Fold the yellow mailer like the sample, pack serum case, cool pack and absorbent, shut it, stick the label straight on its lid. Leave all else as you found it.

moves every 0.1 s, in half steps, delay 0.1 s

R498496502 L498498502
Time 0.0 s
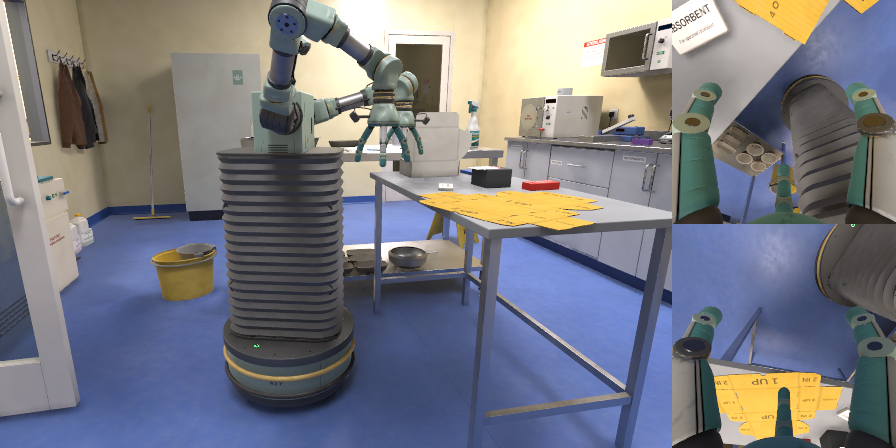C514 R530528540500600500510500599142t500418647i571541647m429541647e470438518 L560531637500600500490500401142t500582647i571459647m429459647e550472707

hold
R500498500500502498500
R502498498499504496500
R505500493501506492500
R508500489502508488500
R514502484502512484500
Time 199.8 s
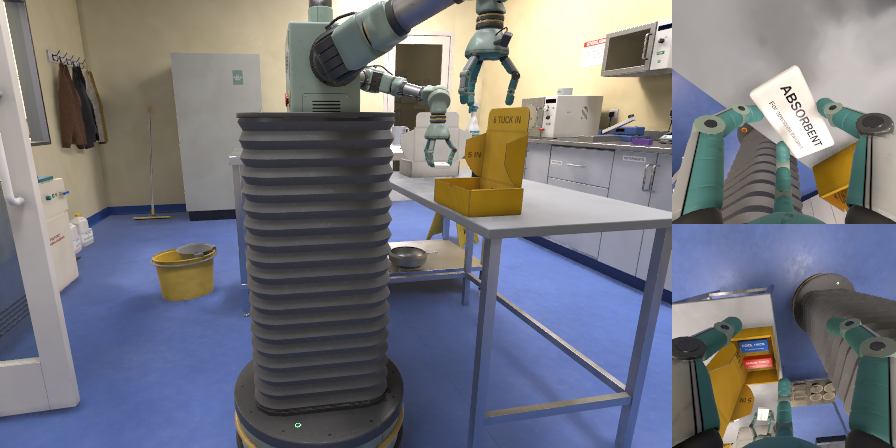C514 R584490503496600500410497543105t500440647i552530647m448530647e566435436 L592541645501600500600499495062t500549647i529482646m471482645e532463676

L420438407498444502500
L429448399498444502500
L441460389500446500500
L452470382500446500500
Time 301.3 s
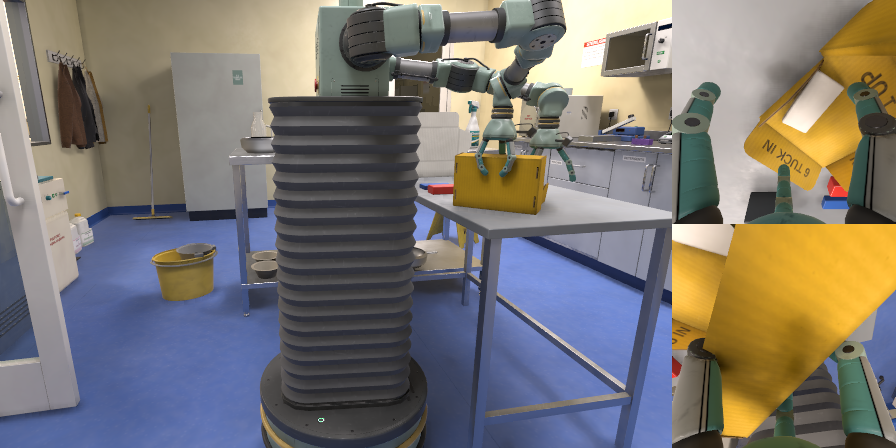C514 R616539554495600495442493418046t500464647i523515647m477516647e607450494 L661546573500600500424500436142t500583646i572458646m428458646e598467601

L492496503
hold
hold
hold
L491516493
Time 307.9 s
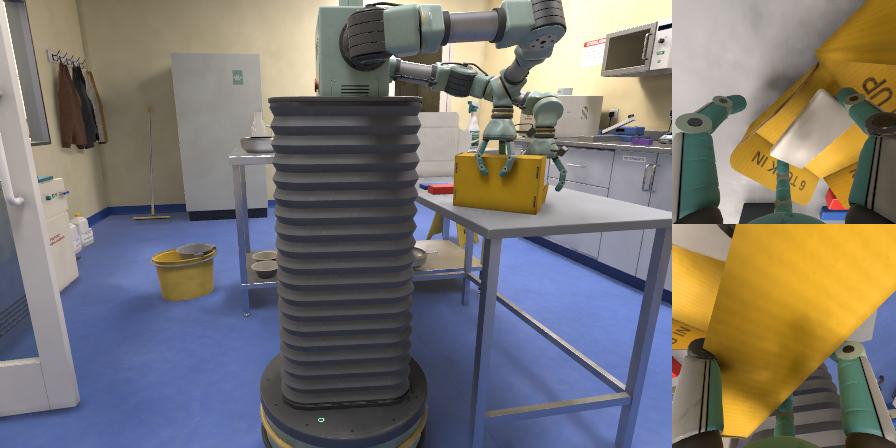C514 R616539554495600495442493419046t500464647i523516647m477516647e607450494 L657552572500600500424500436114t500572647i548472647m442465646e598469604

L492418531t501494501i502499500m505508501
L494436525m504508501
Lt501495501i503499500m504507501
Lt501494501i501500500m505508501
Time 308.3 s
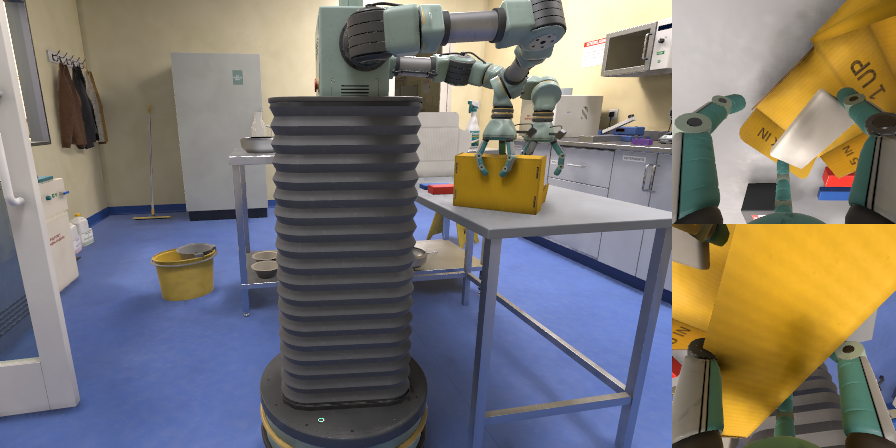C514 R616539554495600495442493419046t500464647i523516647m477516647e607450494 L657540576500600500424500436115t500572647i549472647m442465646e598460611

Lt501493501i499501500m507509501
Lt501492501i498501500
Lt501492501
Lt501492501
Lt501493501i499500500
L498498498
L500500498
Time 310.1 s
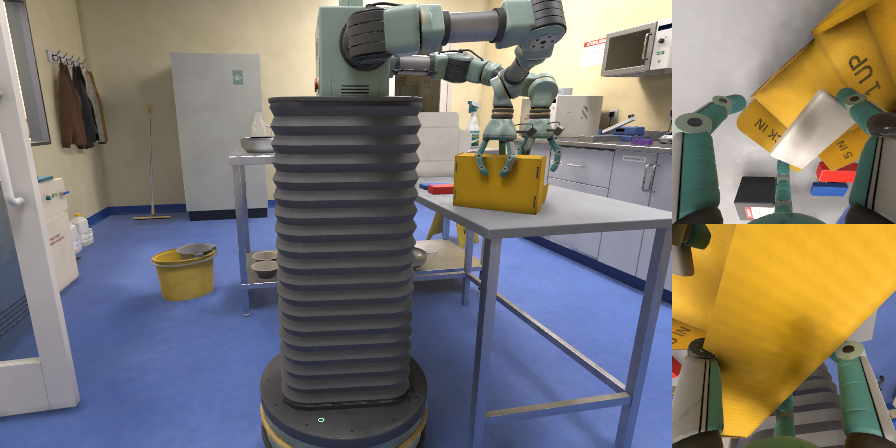C514 R616539554495600495442493418046t500464647i523516647m477516647e607450494 L655539580500600500429500429114t500572646i548472647m442465646e598458617

L441496577500446500500t501495501i503498500
L441496577500446500500
L440496575500446500500t501494501i500501500m507508501
L442496575500446500500t501492502i498502500m508509502
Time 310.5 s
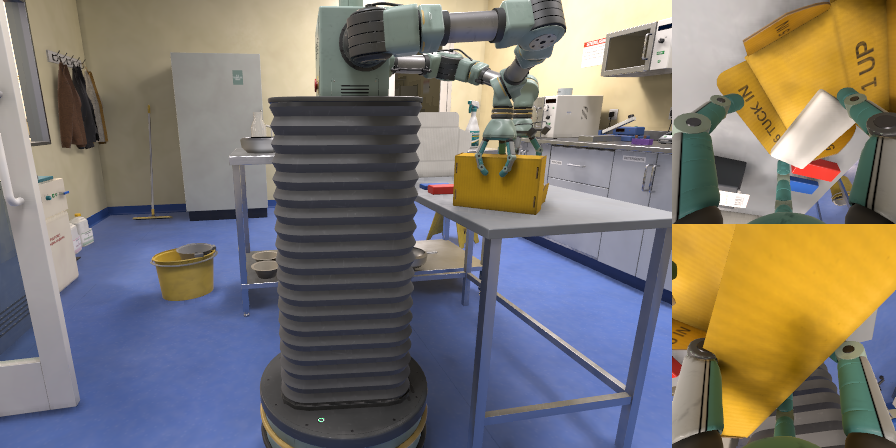C514 R616539554495600495442493419046t500464647i523516647m477516647e607450494 L647539592500600500451500413116t500572646i551471647m441465646e594455633

L440496575500446502500i497502500
L441496577500446502500
L441496577500446502500m508509501
L443496577500446500500
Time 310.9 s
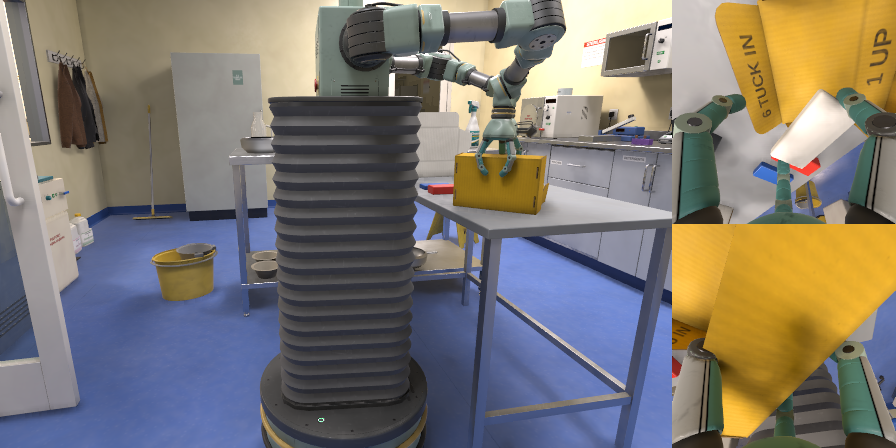C514 R616539554495600495442493419046t500464647i523516647m477516647e607450494 L638538604500600500478500402114t500572647i549472647m442465646e587453646

L442496575500446500500
L442496575500446500500
L442496575500446500500
L442496575500446502500t501493501i501499500m506509501
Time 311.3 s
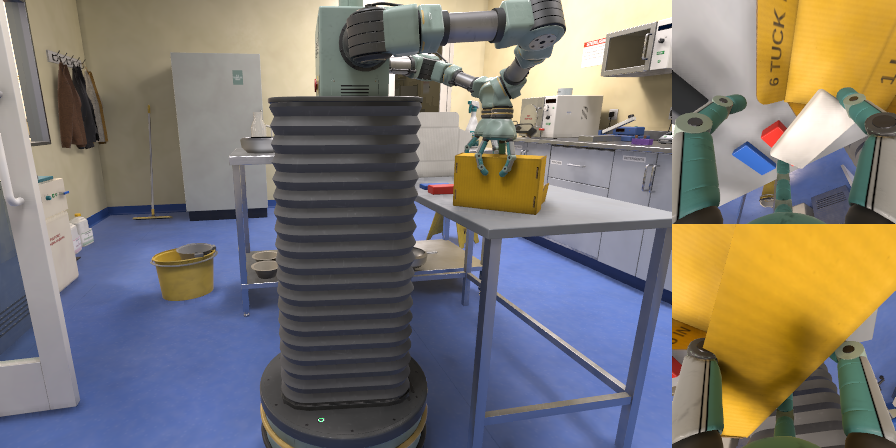C514 R616539554495600495442493419046t500464647i523516647m477516647e607450494 L630538616500600500507500400114t500572647i548472647m442465646e579453658

L442496575500446502500t501493501
L442496575500446502500
L442496575502446500500t501494501m505508501
L442496575502446500500
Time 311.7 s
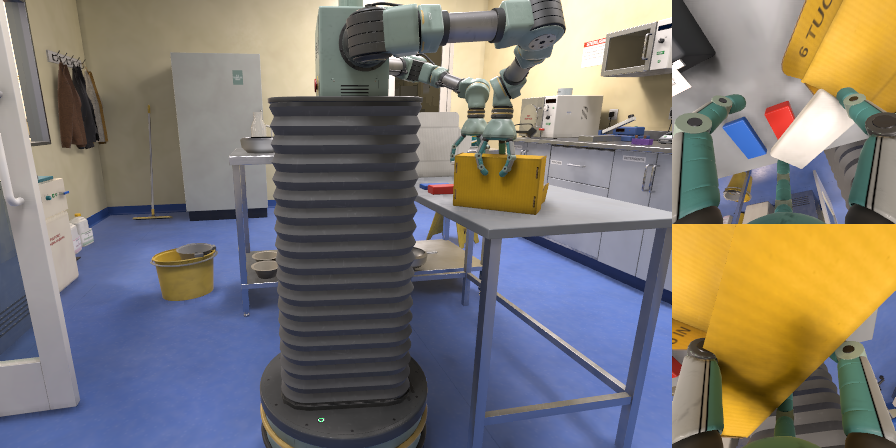C514 R616539554495600495442493419046t500464647i523516647m477516647e607451494 L621538628500600499535500406114t500572646i549472647m442465646e570453669

L442496575502446500500t501493501m506509501
L442496575500446500500
L442496575500446500500
L442494575500446500500
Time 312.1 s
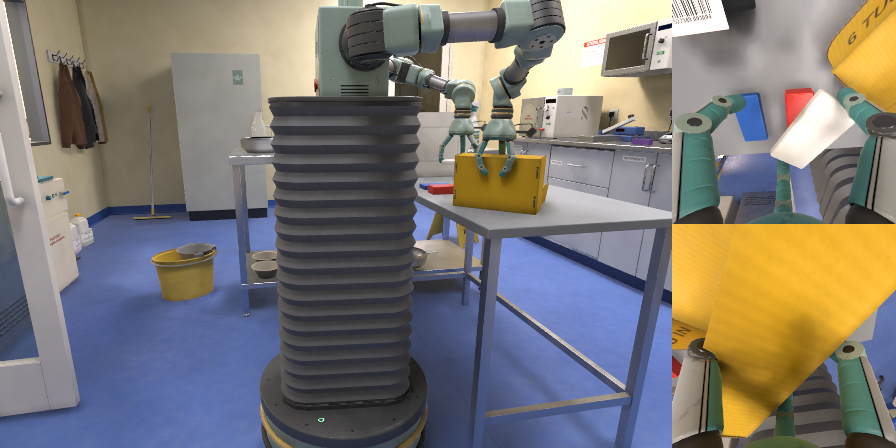C514 R616539554495600495442493419046t500464647i523516647m477516647e607451494 L613538640500600500560500420115t500572646i549472647m442465646e559454677

L442494575500446500500
L442496575500446500500
L442500575500446500500
L446510571500450502500
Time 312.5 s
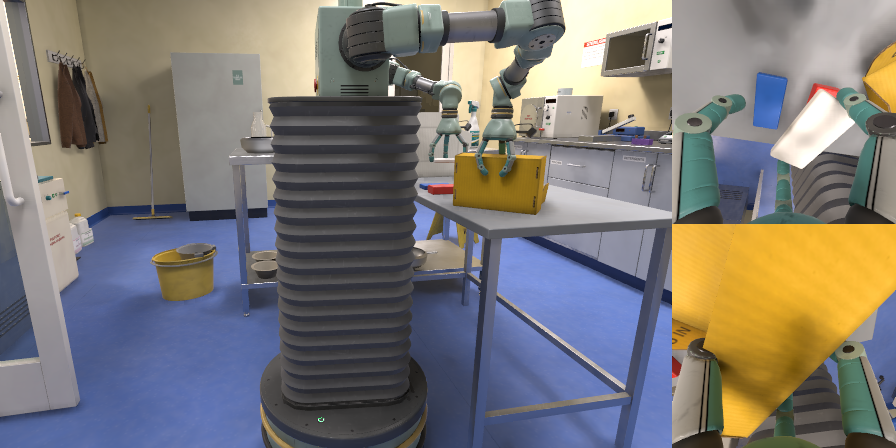C514 R616539554495600495442493419046t500464647i523516647m477516647e607451493 L604538651500600500580500440115t500572646i549472647m442465646e546455684

L454530559502456502500
L464552544502468502500
L477570526502480500500
L488580512
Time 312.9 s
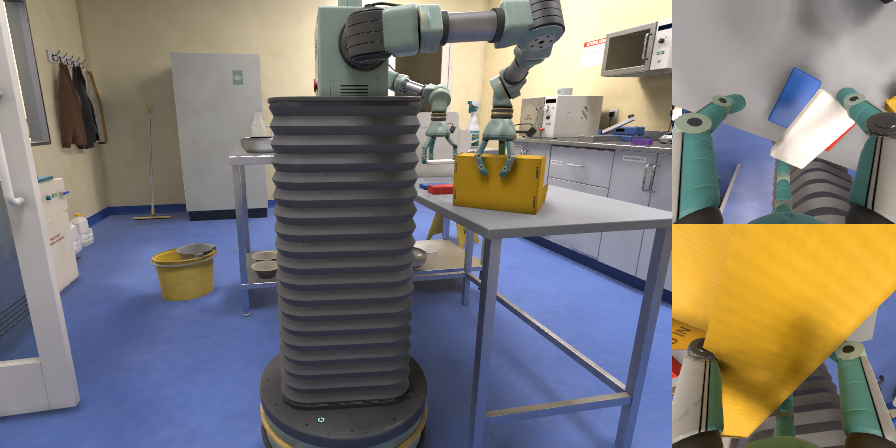C514 R616539554495600495442493419046t500464647i523516647m477516647e607451493 L597541661500600500592500462115t500572646i549472647m442465646e537457688

L494580503e525528490
L498574498e525524490
L498560498
L498542498
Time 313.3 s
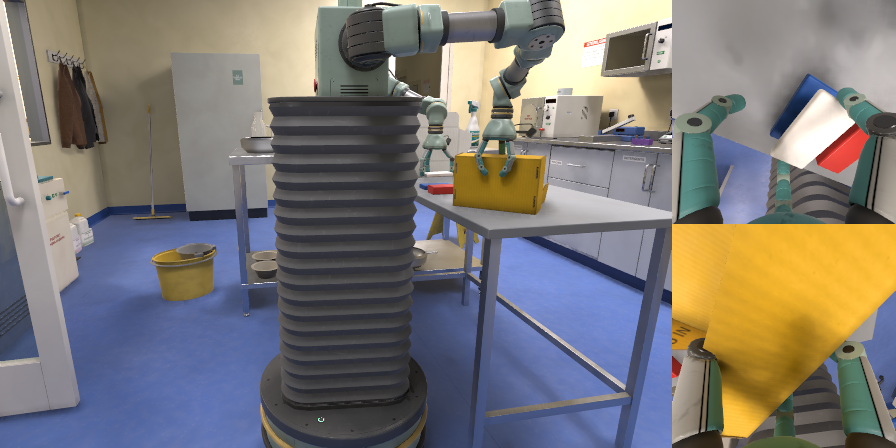C514 R616539554495600495442493419046t500464647i523516647m477516647e607451493 L596554663500600500594500466115t500572646i549472647m442465646e539461687

L498524498
hold
hold
hold
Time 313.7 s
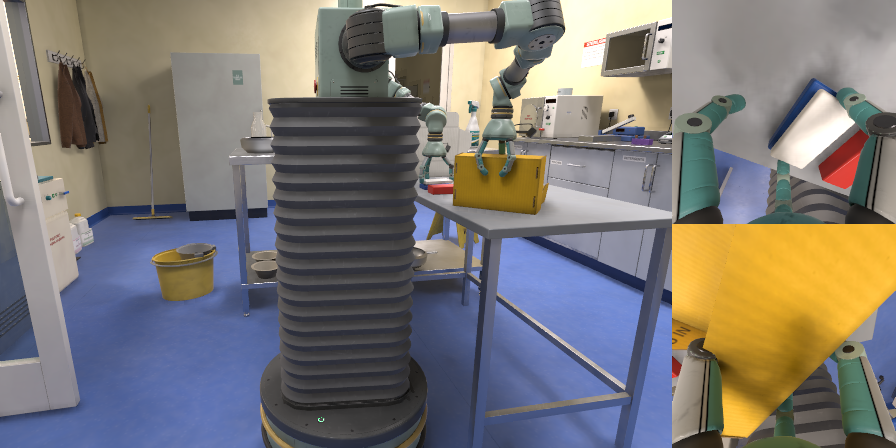C514 R616539554495600495442493419046t500464647i523516647m477516647e607451493 L596560663500600500594500466115t500572646i549472647m442465646e540464687

hold
hold
hold
L499494496
L501494496
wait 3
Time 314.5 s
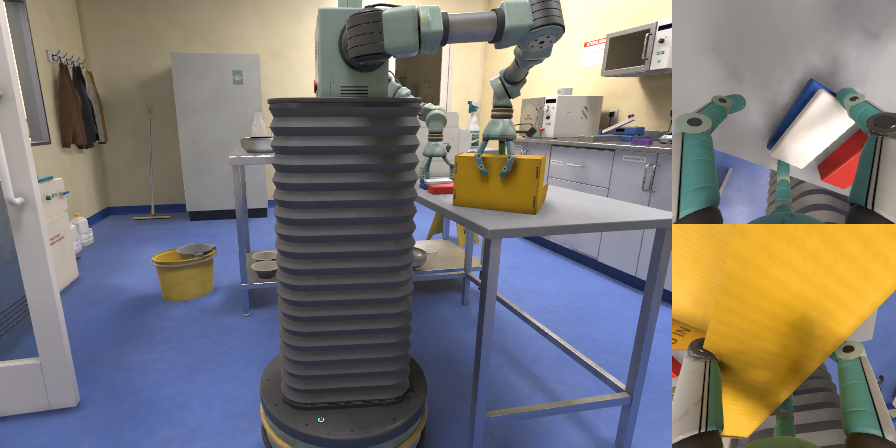C514 R616539554495600495442493419046t500464647i523516647m477516647e607451493 L596560663500600500594500465115t500572646i549472647m442465646e541464687

hold
L498500498t500496501m503505501
Lt500499500m500501500
Lt500501500i501499500m499499500
Lt500503500i503498500m498499500
L498498498t500504500i504498500m497499500
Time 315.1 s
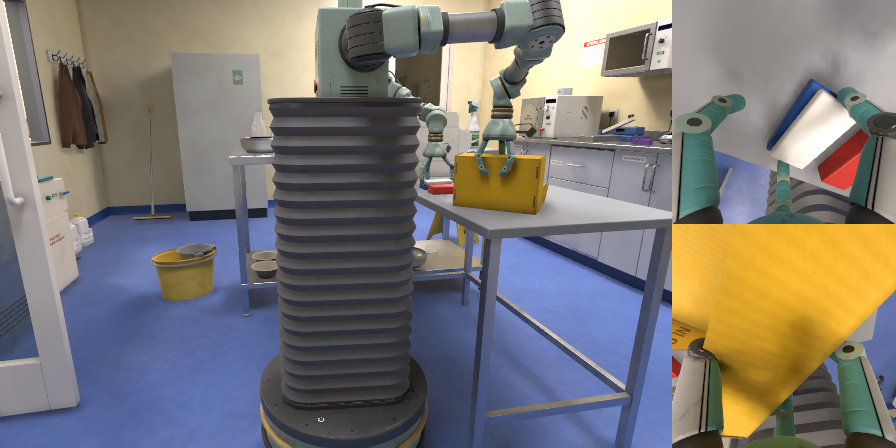C514 R616539554495600495442493419046t500464647i523516647m477516647e607451493 L596560663500600500594500465117t500573646i549471647m440464646e541464686

L498494498t500506500i510494500m494497500
L498476498t500504500i514492499
L498452498t500500501m497499500
L498422498t500498500i507496499
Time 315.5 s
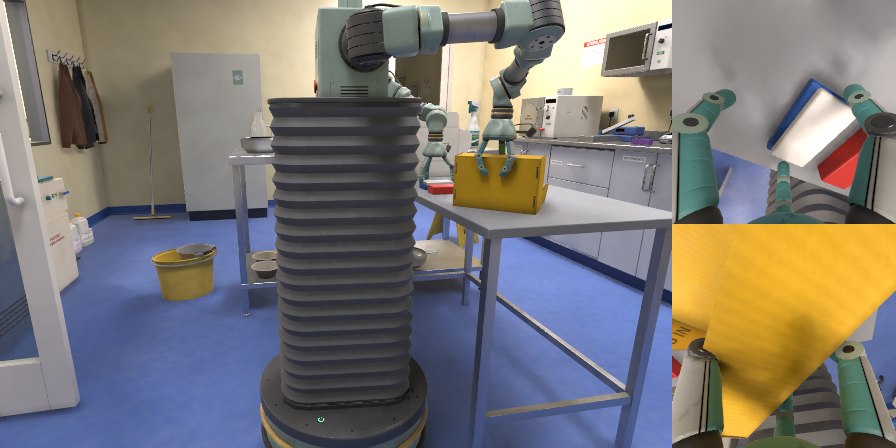C514 R616539554495600495442493419046t500464647i523516647m477516647e607451493 L596559663500600500594500466134t500579646i561465647m434461646e541464687

L497398496t500497500
L497380496
L497372496
L498366498
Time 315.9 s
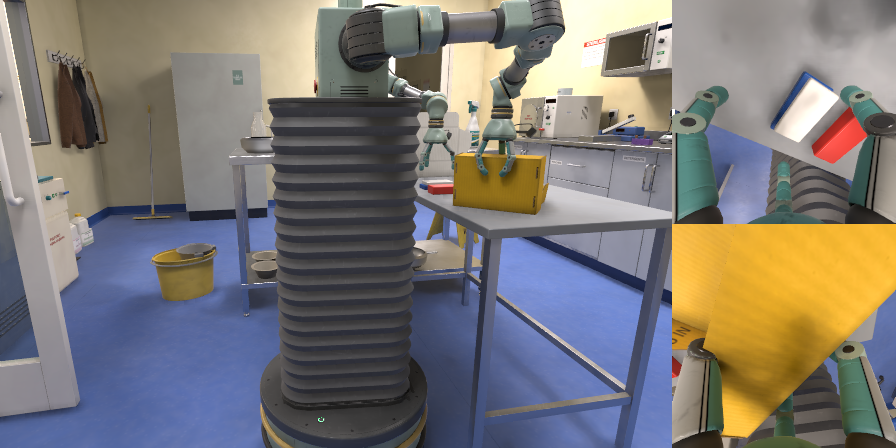C514 R616539554495600495442493419046t500464647i523516647m477516647e607451493 L596544663500600500594500465135t500576646i565462647m434462646e537459688

L498372498
L498404498
Le498480500
hold
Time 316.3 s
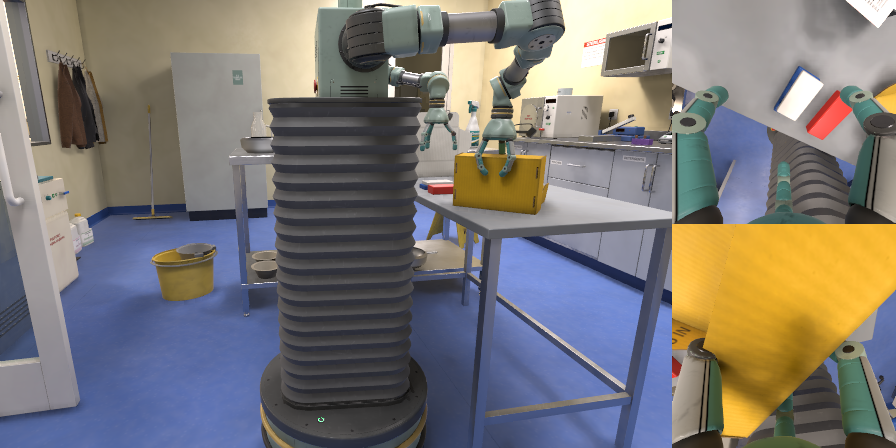C514 R616539554495600495442493419046t500464647i523516647m477516647e607451493 L596527663500600500594500465135t500576646i565462647m434462646e532453690

hold
L500496498
hold
R498496498504500497500
hold
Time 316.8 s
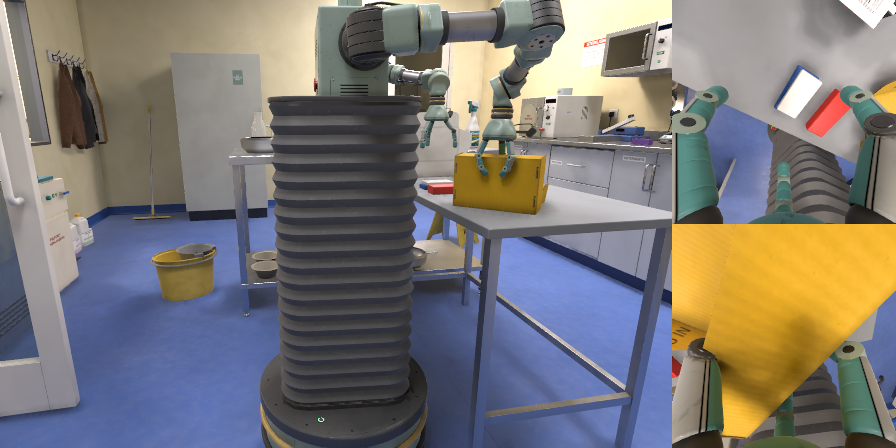C514 R616539554495600495442493419046t500464647i523516647m477516647e607450494 L596525663500600500594500465135t500576646i565462647m434462646e532452689

hold
hold
R498496498504500497500
hold
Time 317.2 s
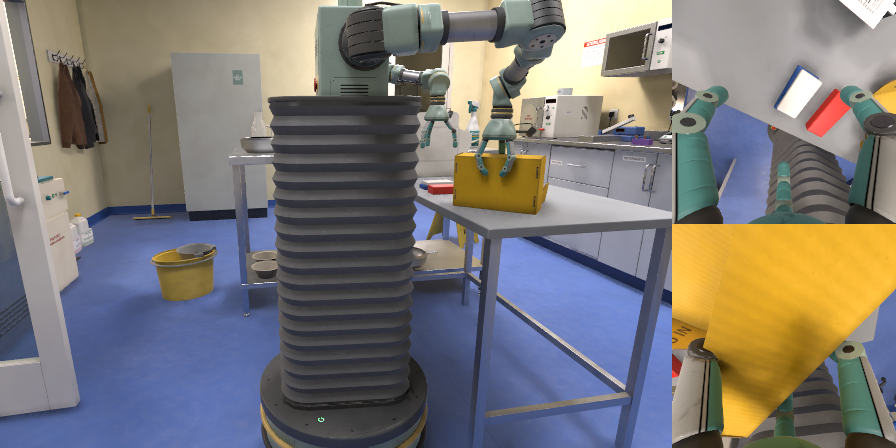C514 R616539554496600496442495418046t500464647i523516647m477516647e607450493 L596525663500600500594500465135t500576646i565462647m434462646e532452689

hold
hold
R498496498504500497500
hold
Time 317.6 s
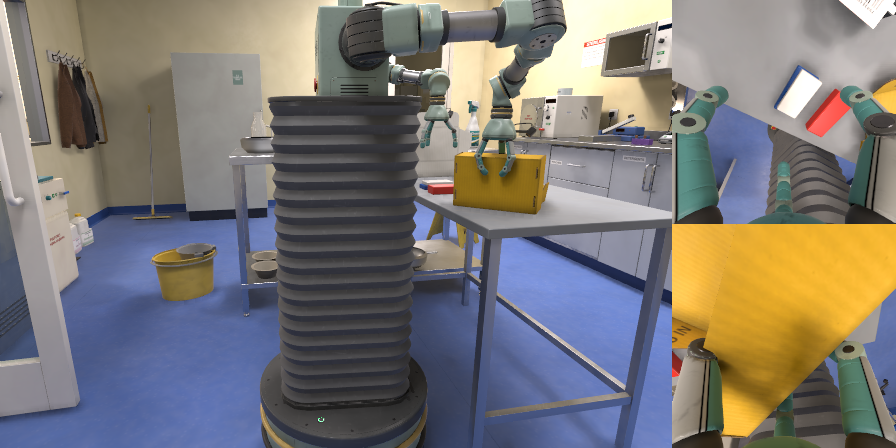C514 R616539554497600498442496418046t500464647i523516647m477516647e607450492 L596525663500600500594500465135t500576646i565462647m434462646e532452689

hold
hold
hold
R498498498498500502500t500498500i502499500m498499500 Lt500492500i494504500m508505501
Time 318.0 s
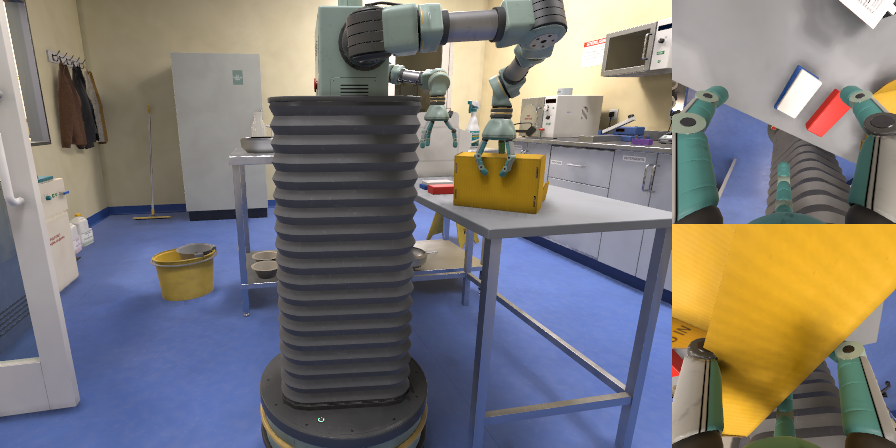C514 R616539554498600499442498418046t500464647i523516647m476516647e607451491 L596525663500600500594500465135t500576646i565462647m434462646e532452689

Rt500485503i517508503m483508504 Lt500488500i490506500m512507501
Rt500468502i535518502m465518502 Lt500489500i490506500m511507500
R497498496t500465500i540522499m460522499 Lt500493500i490506500m510506500
Rt500476497 Lt500496500i490506500m510506500
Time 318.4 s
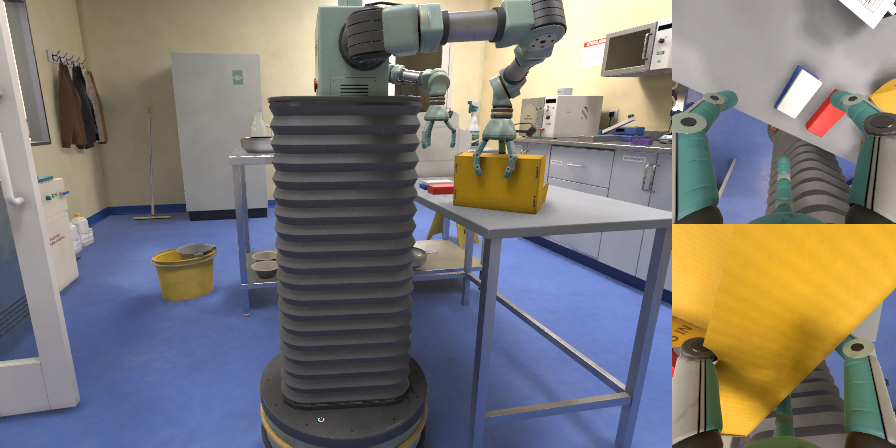C514 R616539554496600498442496418093t500442650i545526651m455526651e607451492 L596525663500600500594500465111t500564646i555468647m445468647e532452689

Rt500486497 Lt500496500i490506500m511506500
Ri505503498 Lt500494500i490506500m510506500
Lt500492500i490506500m510506500
Lt500491500i490506500m510506500
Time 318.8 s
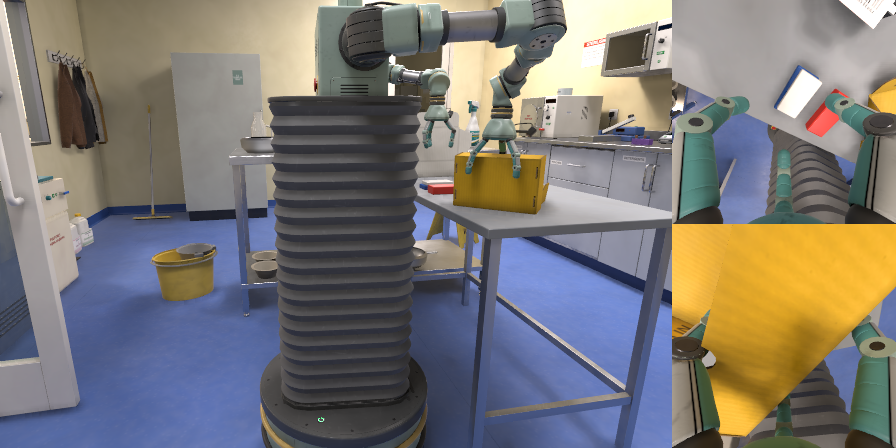C514 R616539554496600498442496418138t500422647i566538647m434538647e607451492 L596525663500600500594500465089t500558647i544475647m457475647e532452689

Rt500501500 Lt500491500i490506500m510506500
Lt500491500i489506500m510506500
Lt500489500i490506500m509505500
Lt500488500i495503500m505503500
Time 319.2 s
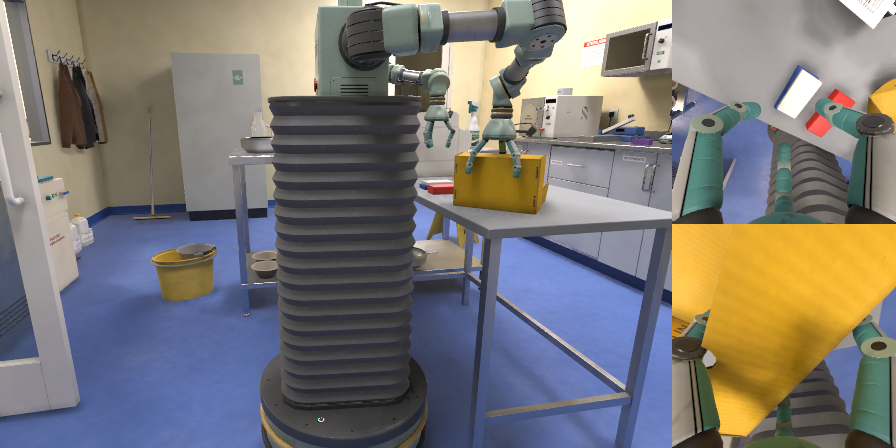C514 R616539554496600498442496418138t500422646i566539647m433539647e607451492 L596525663500600500594500465063t500547647i532482647m469482647e532452689

Lt500488500i496502500m504502500
Lt500497500i497502499m503502499
Lt500492498i486508495m514508495
Lt500495500i499500500m501500500
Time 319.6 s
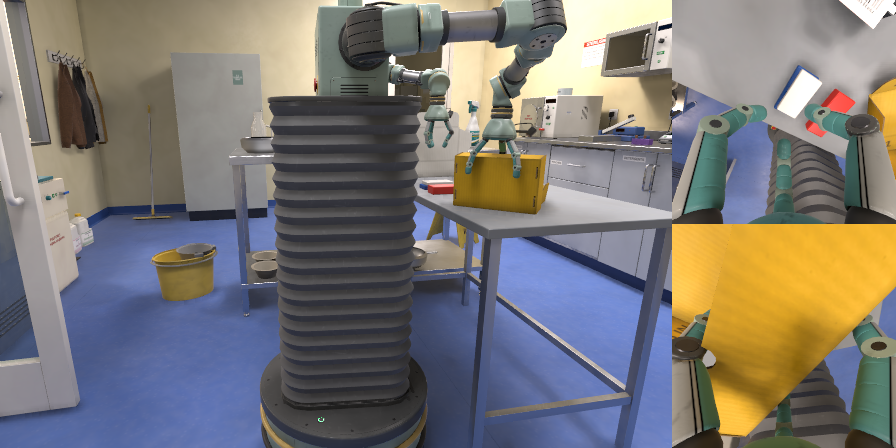C514 R616539554496600498442496418138t500423646i566539647m433539647e607451492 L596525663500600500594500465048t500536647i526485646m474485646e532452689

Lt500491498i491505497m508505497
Lt500499501i506496502m494496502
hold
R498498498498500500500
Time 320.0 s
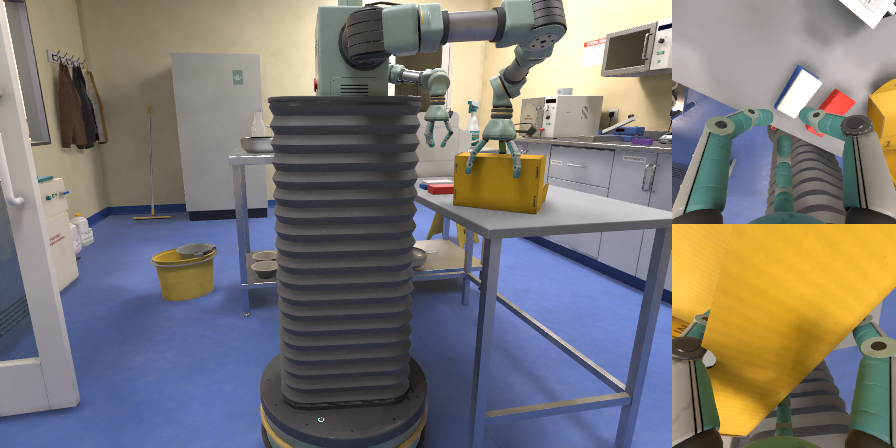C514 R616539554496600498442496418138t500423646i566539647m433539647e607451492 L596525663500600500594500465036t500529646i521488645m478487645e532452689

R498500498494500503500
R498502498491500505500
hold
hold
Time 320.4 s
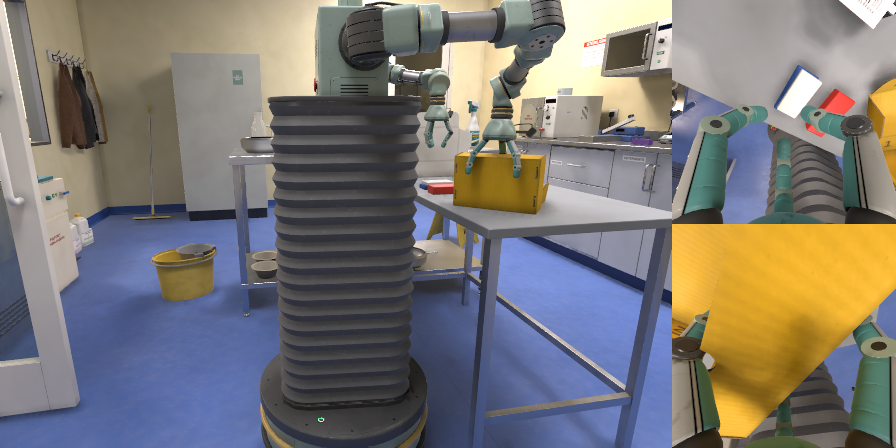C514 R616539554495600495442493419138t500423646i566539647m433539647e607451493 L596525663500600500594500465044t500530647i526485646m474485646e532452689

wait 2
R500496498
hold
R500496500
hold
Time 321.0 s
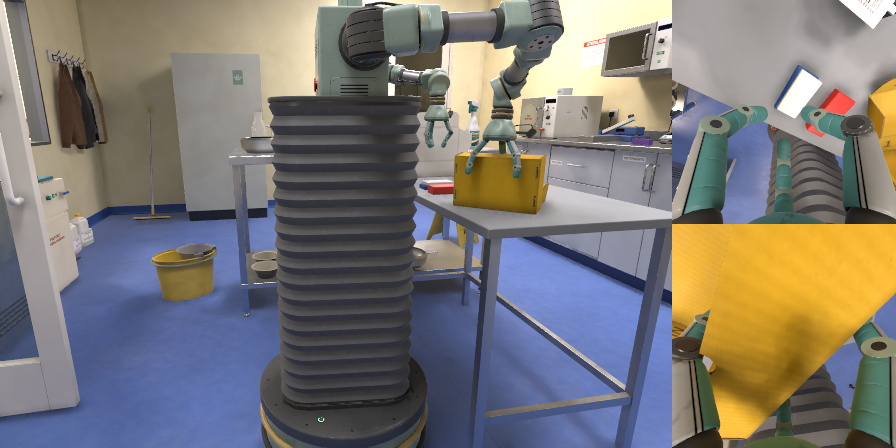C514 R616539554494600494443491419138t500423646i566539647m433539647e607451495 L596525663500600500594500465044t500530647i526485646m474485646e532452689

hold
R498498500
hold
R500498500
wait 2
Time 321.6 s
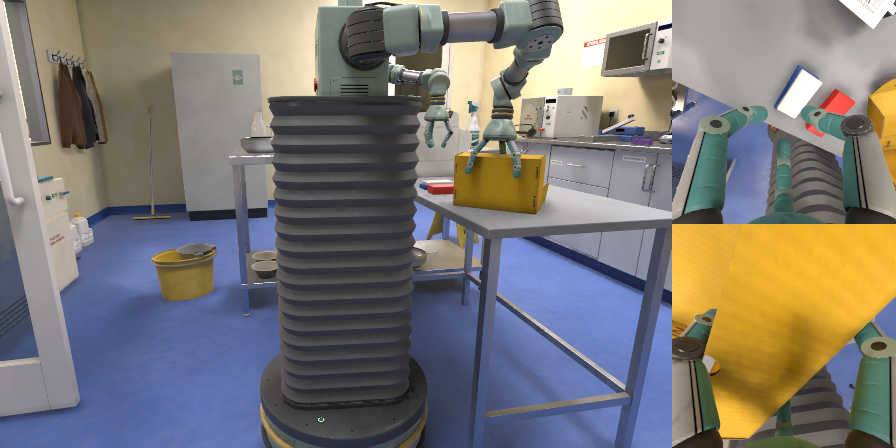C514 R616539555494600494443491419138t500423646i566539647m433539647e607451495 L596525663500600500594500465044t500530647i526485646m474485646e532452689

hold
R498496500
hold
hold
R500498500
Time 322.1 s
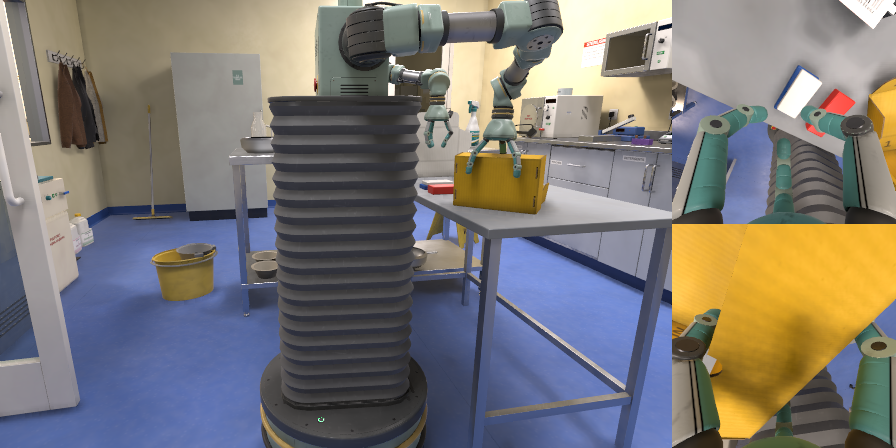C514 R616539555494600494443491419138t500423646i566539647m433539647e607451495 L596525663500600500594500465044t500530647i526485646m474485646e532452689

hold
R500498500
L504496483499494504500
L516498457494484515500
L530498429491472524500
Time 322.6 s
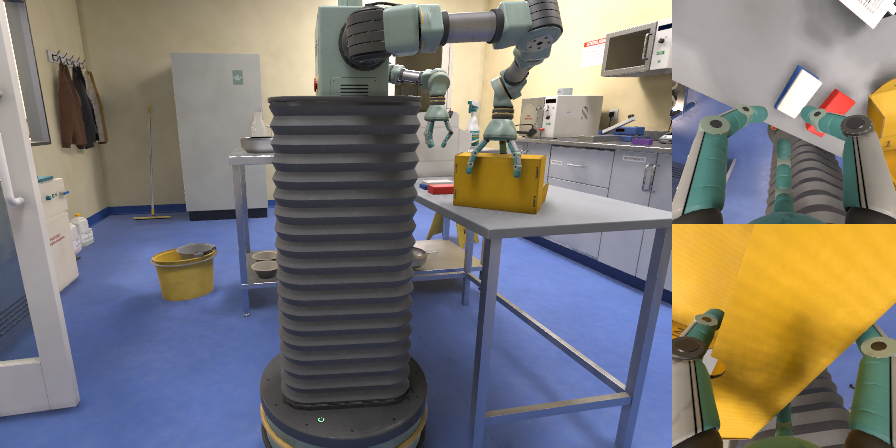C514 R616539555494600494443491419138t500423646i566539647m433539647e607451496 L596525663500600500594500466044t500530647i526485646m474485646e533452689

R500498498 L540498411491466532500
R502488500 L544498403491462534500
R500466500 L544498401489462534500
R498442502 L542500401489462534500
